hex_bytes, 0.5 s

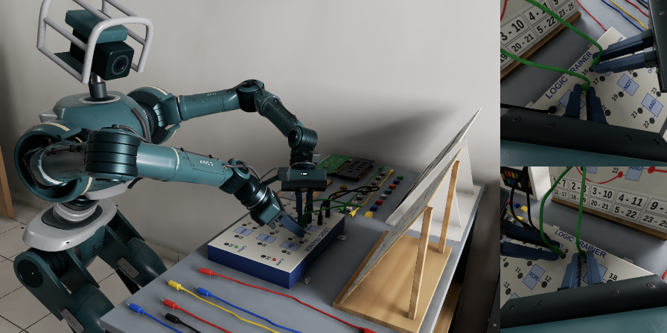R 114 520 947, 73 68 10, 14 -1 -99, 11. L 136 521 1006, -1 78 -62, -100 2 3, 11. Base. Camera 600, 0 36 93, 100 0 0

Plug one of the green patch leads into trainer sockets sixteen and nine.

7B18008497FD80A802FF07C17FF851800800800FEF800800800
